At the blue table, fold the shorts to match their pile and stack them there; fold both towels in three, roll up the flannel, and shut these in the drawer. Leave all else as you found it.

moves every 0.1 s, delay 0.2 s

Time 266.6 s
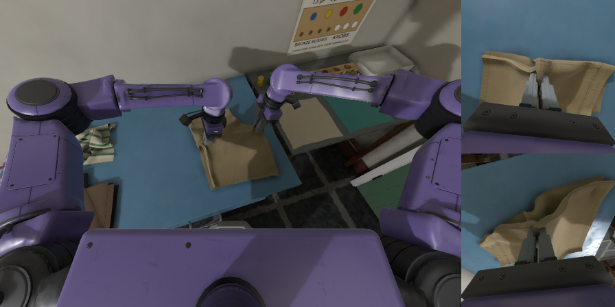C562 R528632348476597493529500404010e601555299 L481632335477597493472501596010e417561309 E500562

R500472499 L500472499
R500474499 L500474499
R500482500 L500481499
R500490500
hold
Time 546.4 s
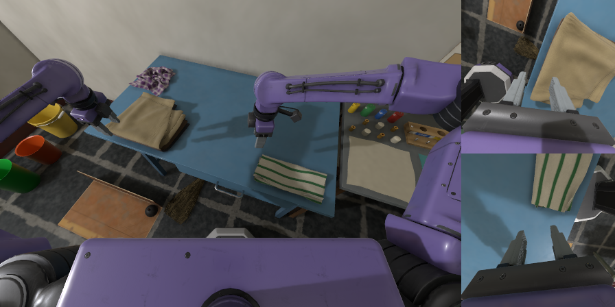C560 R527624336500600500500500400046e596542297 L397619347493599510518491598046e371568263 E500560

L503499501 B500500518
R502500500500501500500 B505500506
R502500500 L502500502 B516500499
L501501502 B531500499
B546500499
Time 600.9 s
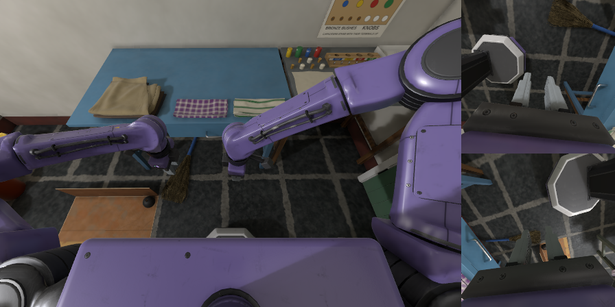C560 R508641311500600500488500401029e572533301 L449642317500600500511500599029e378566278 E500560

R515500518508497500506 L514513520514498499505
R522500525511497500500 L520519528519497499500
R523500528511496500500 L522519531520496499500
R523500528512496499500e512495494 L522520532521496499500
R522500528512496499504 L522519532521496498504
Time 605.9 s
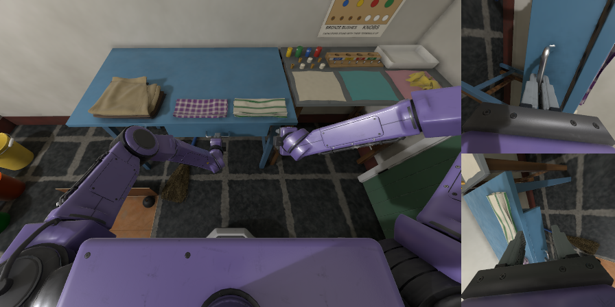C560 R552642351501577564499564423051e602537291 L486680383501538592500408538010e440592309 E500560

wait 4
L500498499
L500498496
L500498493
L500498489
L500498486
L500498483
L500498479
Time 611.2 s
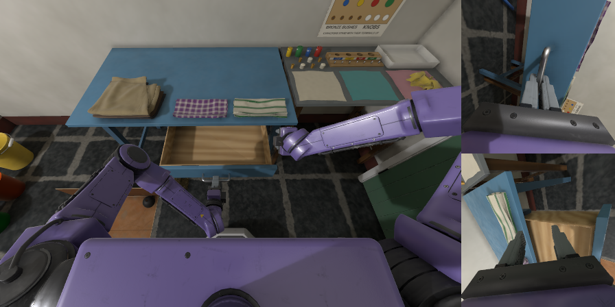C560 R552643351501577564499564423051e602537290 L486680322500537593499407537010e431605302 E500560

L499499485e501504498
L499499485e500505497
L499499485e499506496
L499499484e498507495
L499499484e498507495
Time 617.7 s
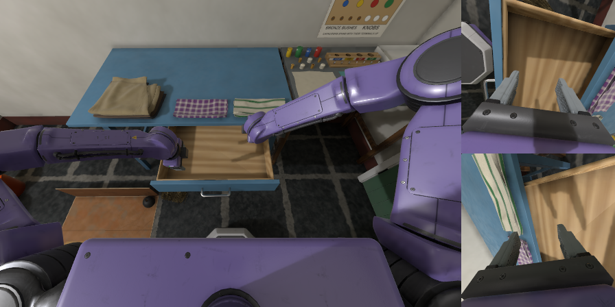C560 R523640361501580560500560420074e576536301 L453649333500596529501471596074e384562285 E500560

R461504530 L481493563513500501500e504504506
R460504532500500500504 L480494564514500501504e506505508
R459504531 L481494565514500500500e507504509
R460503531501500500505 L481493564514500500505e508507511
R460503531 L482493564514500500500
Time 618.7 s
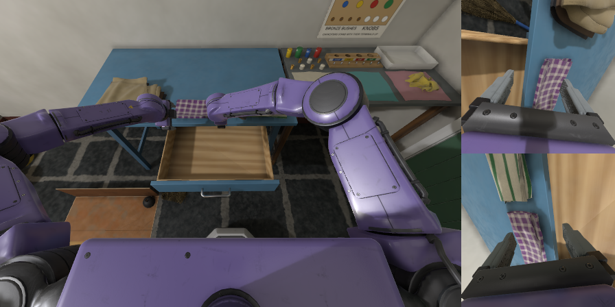C560 R493645385501581559500559419088e550555309 L437645384500582557501443582088e389566291 E500560

R501526517 L501527515500500500500
R501525516499500500500 L501526515499500500500
R500518511 L500518510
L500509505
hold
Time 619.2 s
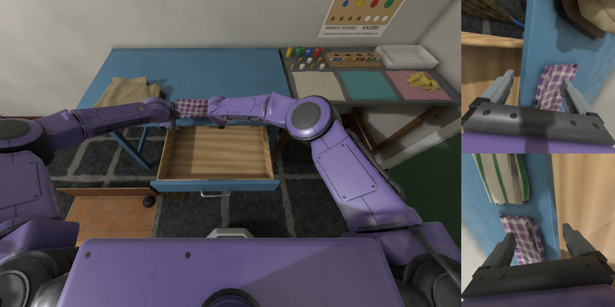C560 R492655392500582558500558418088e546569309 L437655391500582557501443582088e395571297 E500560

hold
hold
hold
hold
L499500500
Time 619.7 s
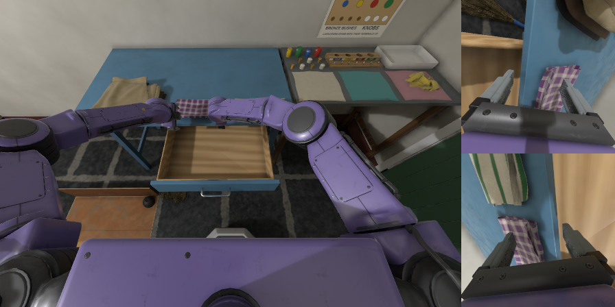C560 R492656393500582558500558418088e545572309 L437657392500582557501443582088e397572298 E500560

hold
R500500500
hold
hold
hold
R500503501498500500500 L501502503498500500503
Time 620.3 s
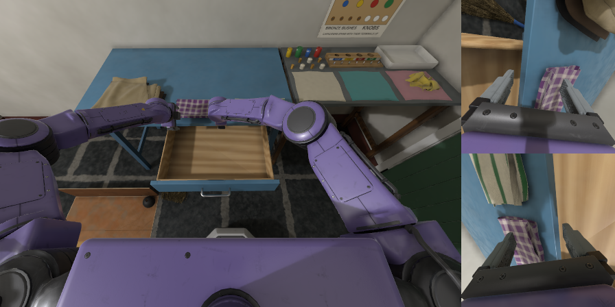C560 R492656393500582558500558418088e545572309 L437657392500582557501443582088e397572298 E500560

R501506503495500500504 L502505506495500500504
R501509504493501501500 L502508509493500500500
R502510504493501501500 L503509509493500499500
R501509503495501501500 L502508506
R501508501497500500500 L501507503
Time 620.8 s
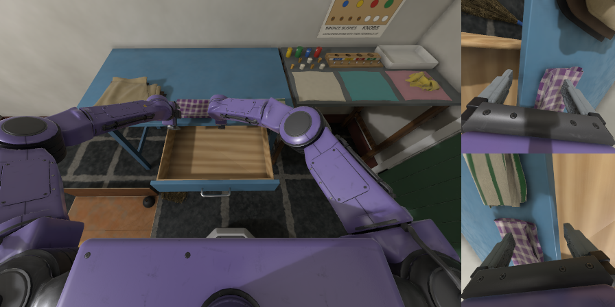C560 R493658394500585553499553415092e544575309 L437659394500585552501448585092e399572300 E500560

R500508500 L500507500
R500508500 L499508500
R500509500 L500509500
R500508501 L501508500
L501505500
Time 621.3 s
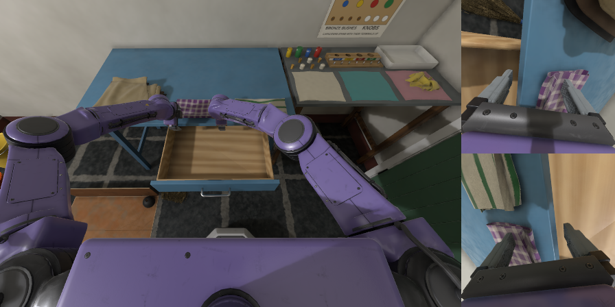C560 R493662394500587550499550413092e542581308 L437662395501586550500450586092e403574302 E500560

hold
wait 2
R500501500 L500501500
R501502499 L499502499499500501500
L499502499
R500501499501500500491 L500502499500500501491
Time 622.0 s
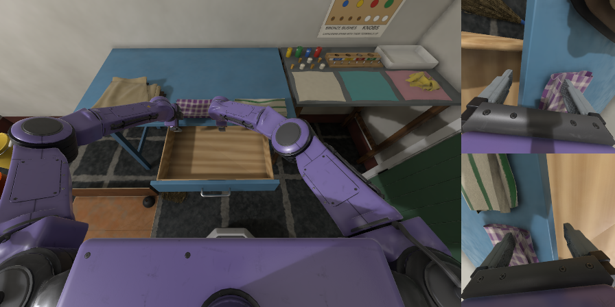C560 R493664395500587550499550413092e541583307 L437664395501586550500450586092e403575302 E500560

R500500498502500500500 L500501498502500500500
R500500496504500500487 L500502495503500500491
R500500494505500500500 L499501494504500500500
R500501493505500500490 L500502493505500500491
R500500493505500500500 L500501493505500500500
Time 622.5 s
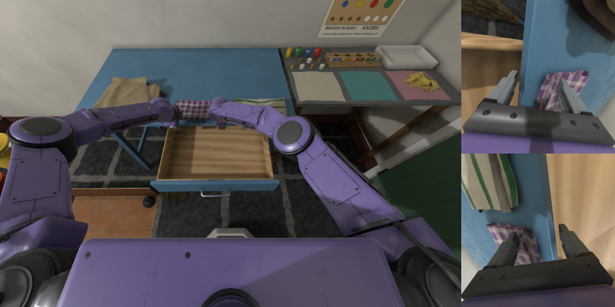C560 R493664394500585553499553415076e542581308 L437663395500585552501448585075e402575302 E500560

R500501493504500500491 L500502492505500499490
R500500493504500500500 L500501493505500499500
R500501493504500500491 L499502493504500500491
R500500493505500500500 L500501493504500500500
R500501493505500500490 L500501493504500500490
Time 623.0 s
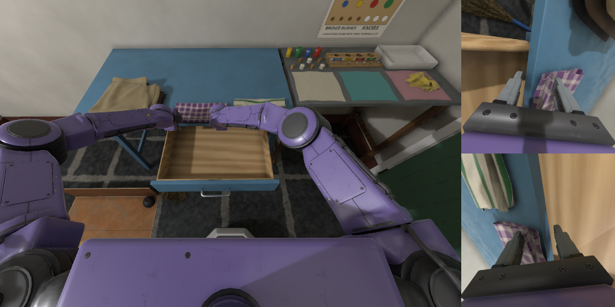C560 R493663392500580560499560420058e543574309 L437663392500580560500440580058e398574299 E500560

R500500494505500500500 L500500493505500500500
R500501493504500500491e501495501 L500501493505500500490
R500500494504500500500e502496501 L500500494505500500500
R500501494504500500490e504498501 L500501495505500499490
R500499495505500500500 L500500495505500499500
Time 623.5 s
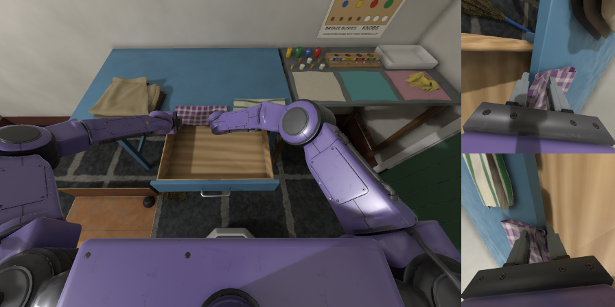C560 R493661389500574567500567426032e542569309 L437661390500575566501434575032e395575297 E500560

R499501494505500500490 L499501494505500500490
R499499494505500500500 L499499494505500500500
R499500494505500501493e503499501 L499501495504500500493
R500499495505500500493e505499501 L500499495504500499493
R500500495504500501500 L500500495504500500500
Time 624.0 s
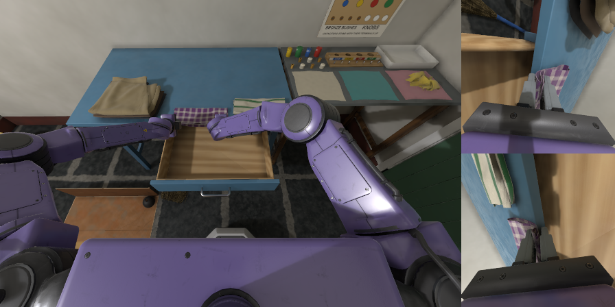C560 R493659387500569572500572431015e543567309 L437659388500569572501428569015e391577293 E500560

L500500496503500500500
R500500498501500500500
hold
hold
hold
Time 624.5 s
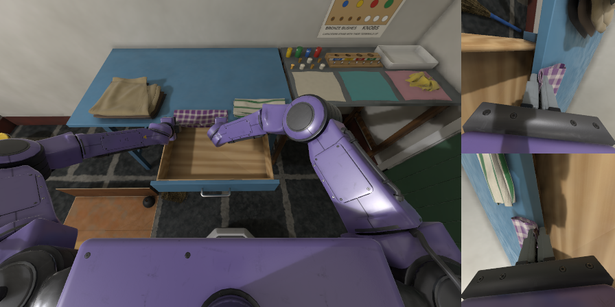C560 R493659385500564577500577436008e544567309 L437659385500564577501423564008e389579291 E500560

R500494500499500500500 L500494500499500500500
R500487500498500500500 L500487500498500499500
R500481500497501500500 L500480500497500499500
R500479499496501500500 L500478499497500499500
R501477498495501500500 L500477498496500500500e495487496
R501475497495500500500 L500475497495500500500
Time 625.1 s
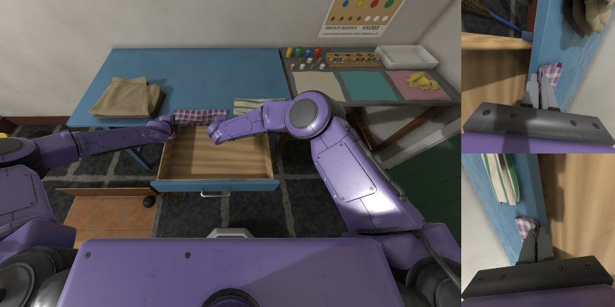C560 R493656385500565576500576435008e545564309 L437656385501566575500425566007e388577290 E500560

R500474496494500500500 L501473497494500500500
R500473496494500500500 L500473497494500500500
R500473496494500500500 L500473496494500500500
R501474496494500500500e513483498 L501474496494500500500
R507480493495500500500 L507479493495500500500
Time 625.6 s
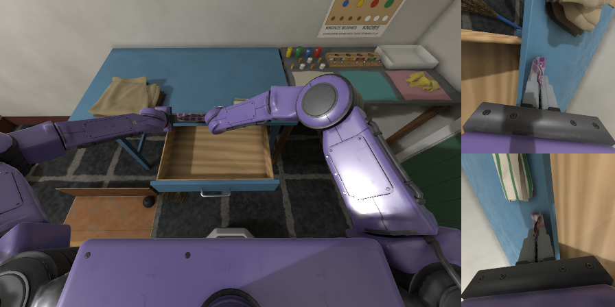C560 R493645384501571570499570429008e548555308 L437645384501571571500429571007e386570288 E500560

R513486490495500500500 L513486489495500500500
R518491486496500500500 L518491486496500500500
R520492485496500500500 L520493485496500500500
R520492485496500500500 L520493486496500500500
R520495486496500500500 L520494486496500500500e504498504
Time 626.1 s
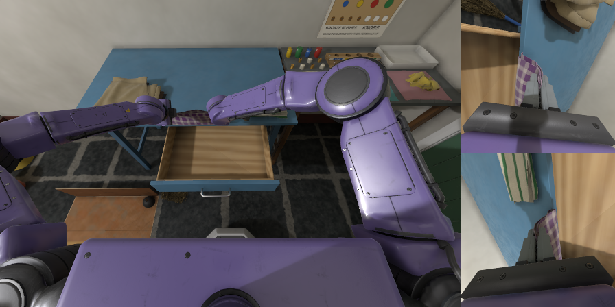C560 R496637380501576565500565424008e554547307 L441637380501576565500435576007e386564288 E500560

R520502489496500500500 L520501489496500500500e508500508
R520511492497500500500 L520510491496500500500e509504510
R520517494497500500500 L520517494
R520520495497500500500 L520520495497500500500
R521520495496500500500e514508503 L520520495497500500500
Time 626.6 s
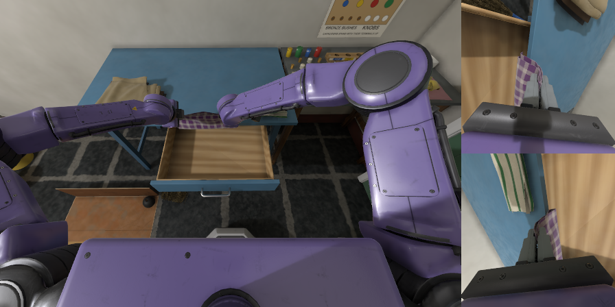C560 R504636375500579561500561421008e562542306 L449636375501579561500439579007e389563291 E500560

R519520495e513509503 L519520495
R514522496e509512504 L513522497498500500500
R507526498499500500500 L507526498
R502529499 L502529499
R499529500 L500530500
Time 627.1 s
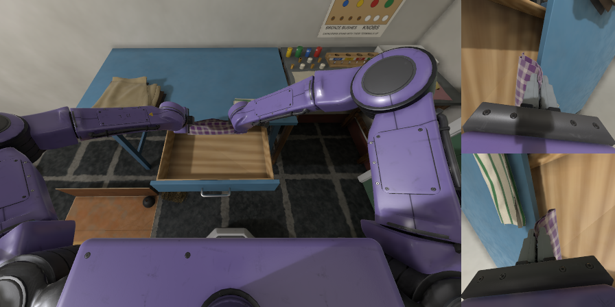C560 R512644373500582558500558418008e566545307 L457644373500582558500442582007e394566296 E500560

R499529500 L499529500
R500527499 L500527499
R500519500 L500518499
hold
R500502500 L500502500
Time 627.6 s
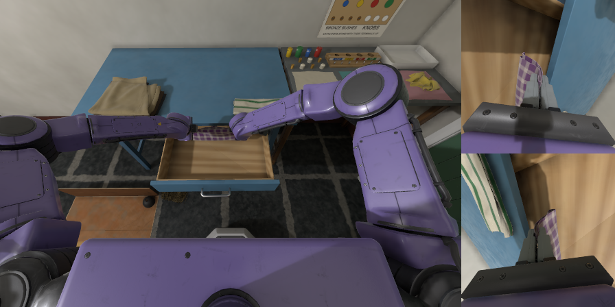C560 R513657372500582557500557418008e564553309 L457657373500582557500443582007e398571298 E500560

hold
L500500500
hold
hold
R500500500
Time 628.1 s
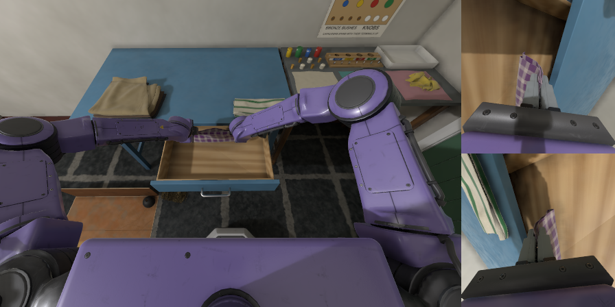C560 R513659372500582557500557418008e563555310 L458659373501582557500443582007e398572299 E500560

hold
hold
hold
hold
hold
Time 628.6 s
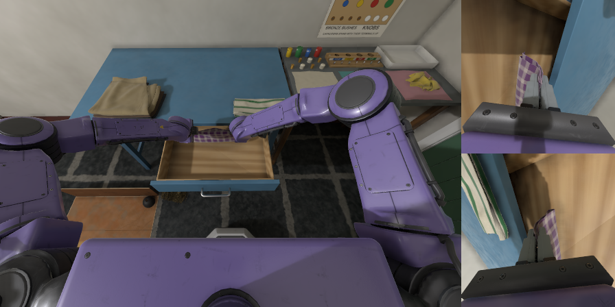C560 R513659373500582557500557418008e563555310 L457659373501582557500443582007e398572299 E500560

hold
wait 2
R501503504 L500503504
R501507509 L500507509
R501510513e498514503 L500510513500501501500
R501511513e498515503 L500511513
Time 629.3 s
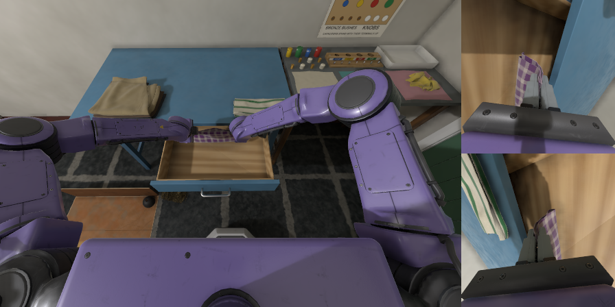C560 R513659373500582557500557418008e563555310 L457659373501582557500443582007e398572299 E500560

R500510507e499512502 L500510507
R500510499 L500510499
R500509494 L500510493
R500509492 L500510491
R500509490 L500509490e495508496
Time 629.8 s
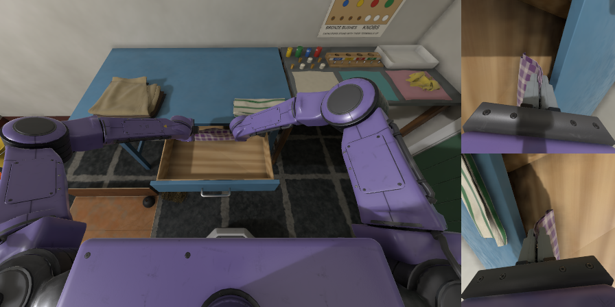C560 R513664376500582557499557418008e562560310 L457664377500582557501443582007e401574301 E500560

R500509488 L500508489e495507496
R500508486 L500508487
R500507486 L500507486
R500508485 L500507485
R500508486 L500508486
